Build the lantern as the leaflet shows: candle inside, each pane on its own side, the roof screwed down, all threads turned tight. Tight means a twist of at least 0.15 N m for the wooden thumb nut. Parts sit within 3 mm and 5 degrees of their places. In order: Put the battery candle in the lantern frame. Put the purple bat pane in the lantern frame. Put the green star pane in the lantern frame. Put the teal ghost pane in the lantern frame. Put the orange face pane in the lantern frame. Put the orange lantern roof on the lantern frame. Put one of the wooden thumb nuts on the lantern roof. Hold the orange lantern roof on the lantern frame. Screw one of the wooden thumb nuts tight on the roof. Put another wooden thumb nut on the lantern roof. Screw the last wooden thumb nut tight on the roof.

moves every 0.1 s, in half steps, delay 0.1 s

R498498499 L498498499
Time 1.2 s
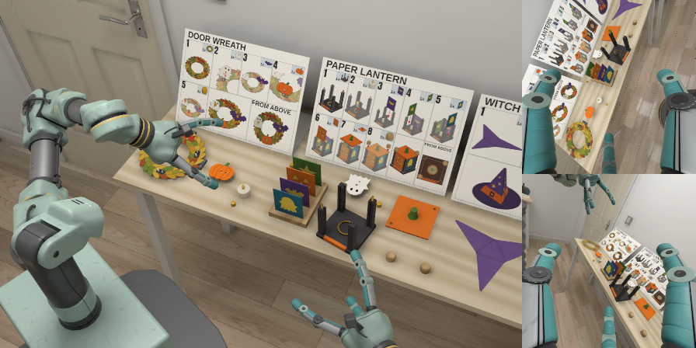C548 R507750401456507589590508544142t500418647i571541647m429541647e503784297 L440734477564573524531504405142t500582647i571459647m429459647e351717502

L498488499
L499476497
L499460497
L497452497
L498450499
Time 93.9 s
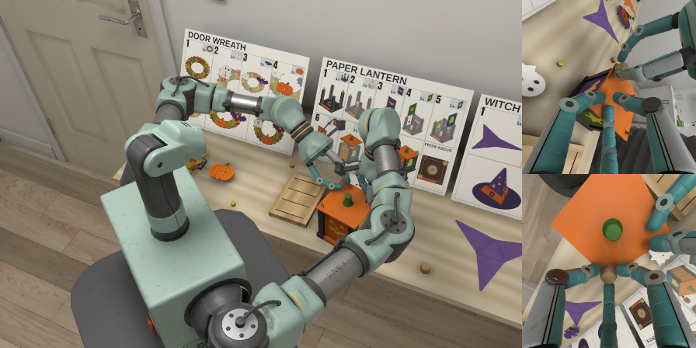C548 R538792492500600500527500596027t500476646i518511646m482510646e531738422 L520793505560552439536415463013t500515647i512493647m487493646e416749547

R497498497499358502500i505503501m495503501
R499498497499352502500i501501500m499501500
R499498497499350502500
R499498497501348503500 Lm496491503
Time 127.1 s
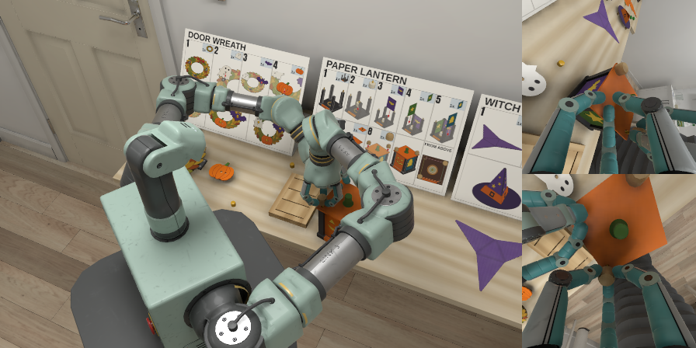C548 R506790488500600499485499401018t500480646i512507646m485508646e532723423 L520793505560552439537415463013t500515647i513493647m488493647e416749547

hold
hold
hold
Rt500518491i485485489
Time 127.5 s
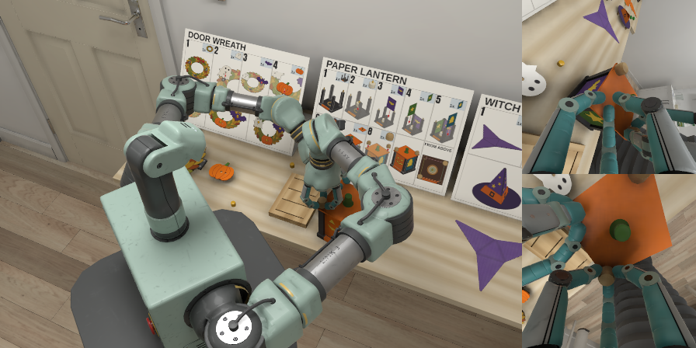C548 R506792488500600500485500401018t500480646i512507646m485508646e532724423 L520793505560552439537415463013t500515647i513493647m488493647e416749547

Lm496491503
hold
R501502498
R501506498
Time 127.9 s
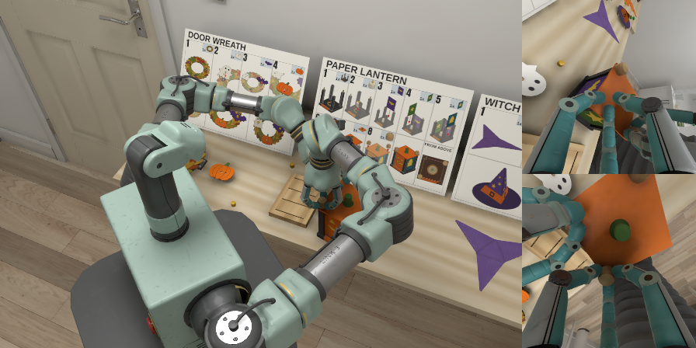C548 R506792488500600500485500401018t500480646i513506646m485508646e532724423 L520793505560552439537415463013t500515647i513493647m488493647e416749547

hold
R499504497500504500500
R499500497500524500500
R497500497500546500500
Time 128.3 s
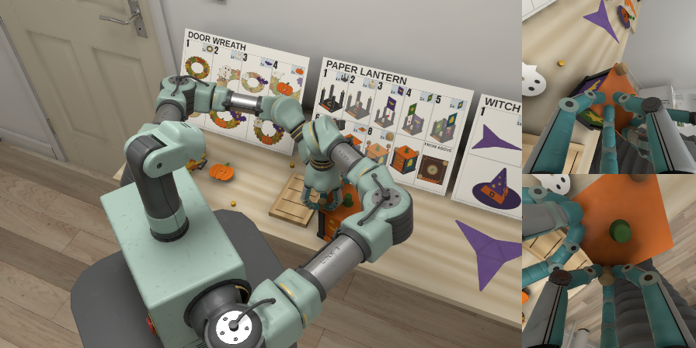C548 R506793488500600500484500401018t500480646i513506646m485508646e532724423 L520793505560552439537415463013t500515647i513493647m488493647e416749547

R497500497500562500500t500520490i483485488m517486489
R497500497500570500500t500522488i481484485m519485486
R498500495500574500500t500524487i478482483m522484484
R496500494500574500500t500525486i477482482m523483483 Lm495491502
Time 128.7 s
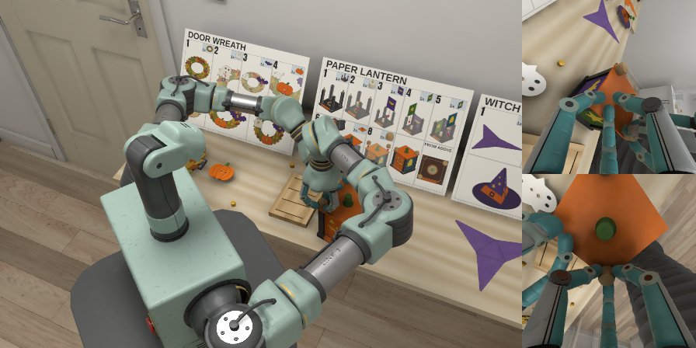C548 R506793488500600500454500411018t500480646i513506646m485508646e532726423 L520793505560552439537415463013t500515647i513493647m488493647e416749547

R496500494500574500500t500524486
R495500496500574500500
R495500496500574500500
R495500496500574500500e498526499 Lm496491503
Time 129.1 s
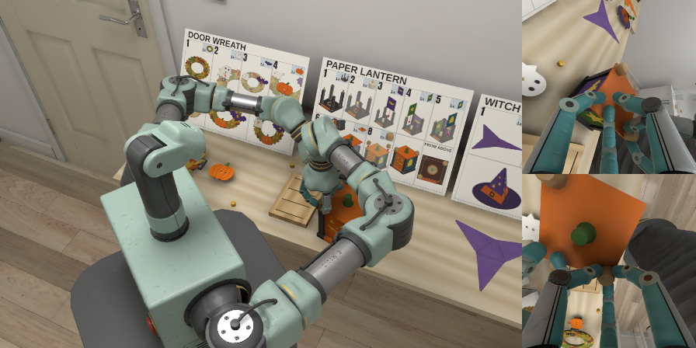C548 R505793488500600500420500440018t500480646i512506646m485507645e532729422 L520793505560552439537415463013t500515647i512493647m487493646e416749547

R495500496500574500500
R495500496500574500500
R495500496500574500500
R495500496500574500500
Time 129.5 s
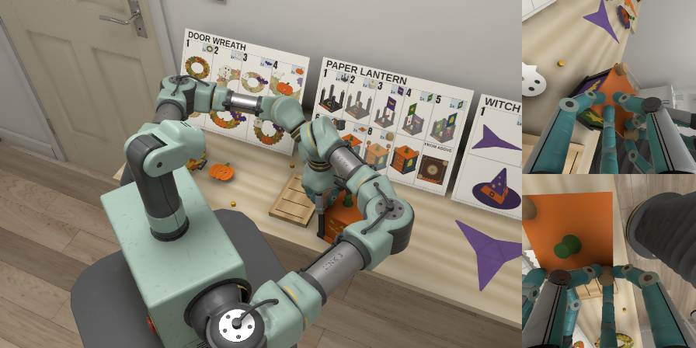C548 R505793488500600500403501477018t500480646i512506646m485507645e532732422 L520793505560552439537415463013t500515647i512493647m487493647e416749547

R495500496500574500500i479482483
R495500496499574502500
R495500496499574502500
R495500496499574502500
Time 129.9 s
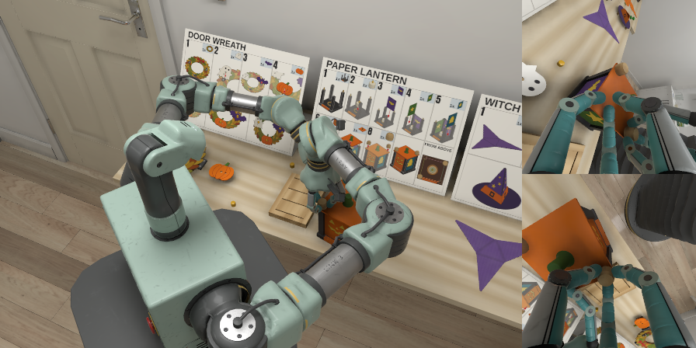C548 R505793488500600500401500516018t500480646i512506646m485507645e532735422 L520793505560552439537415463013t500515647i512493647m487493647e416749547

R493500495500574500500
R493500497500574500500
R493500497500574500500
R493500497499574502500
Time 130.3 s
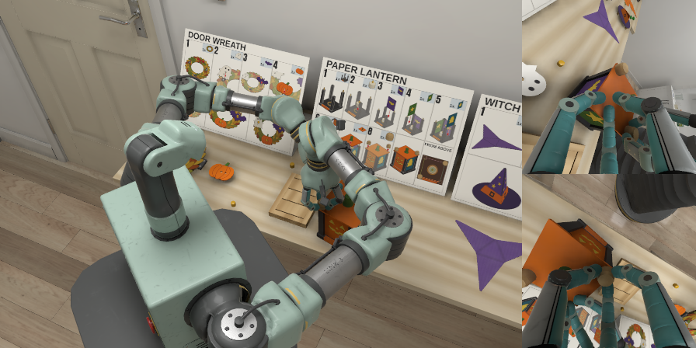C548 R505793488501600501413500550018t500480646i512506646m484507645e531737423 L520793505560552439537415463013t500515647i512493647m487493647e416749547

R493500497499574502500 Lm497491503
R493500497499574502500i480482484
R493500497499574502500e495512502
R493500497500574500500e495512502 Li506492503
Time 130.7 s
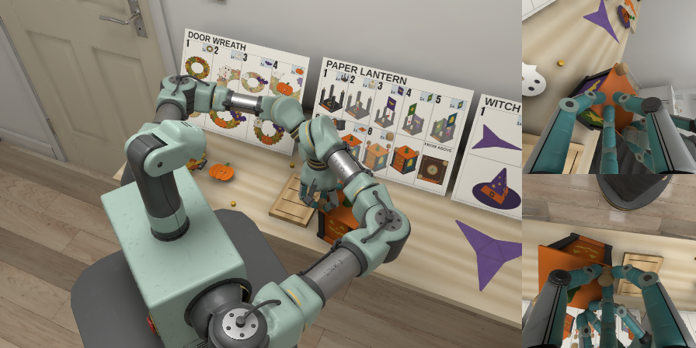C548 R505793489501600500444500583018t500480646i512506646m484507646e530740423 L520793505560552439537415463013t500515647i512493647m487493647e416749547

R493500497500574500500e492516503
R493500497500570500500
R493500497499552502500
hold
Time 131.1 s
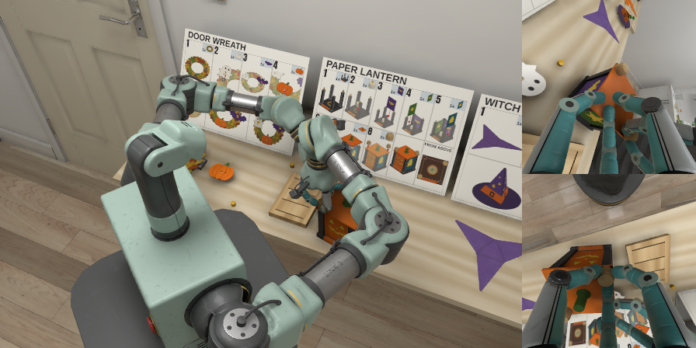C548 R505793489501600500475500597018t500480646i511506646m484507646e529741423 L520793505559552439537415463013t500515647i512493647m487493647e416749547

hold
hold
Ri481482484m523484483
hold
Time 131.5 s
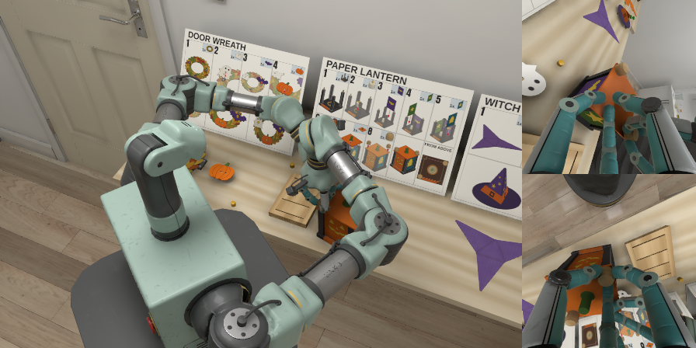C548 R505793489501600500484500599018t500480646i511506646m484507646e529742424 L520793505560552439537415463013t500515647i513493647m487493647e416749547

Rt500519490i485488489m518487488
R493496495t500507497i495495497m507495497 Lm497491502
R496494494t500499500i501500500m500501500
R500492496t500498500i503500500m499501500
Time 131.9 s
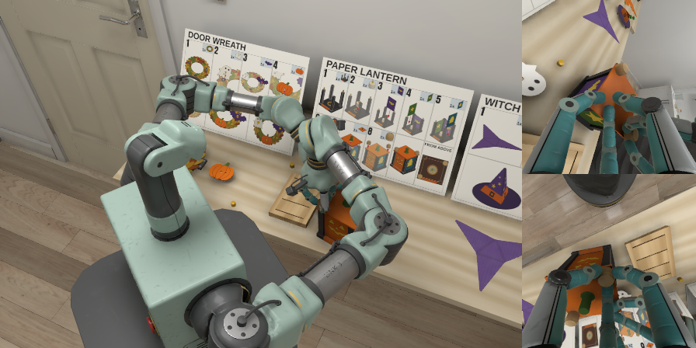C548 R505793489501600500484500599020t500479646i511508646m482508646e529742424 L520793505560552439537415463013t500515647i513493647m487493647e416749547

R502490496500492500500t500497500i504500500m499501499
R503490497500456500500t500496500i504501500m499501499
R503492497500414500500t500495500i509505500m496503499
R502496496500380500500t500498501m496504500
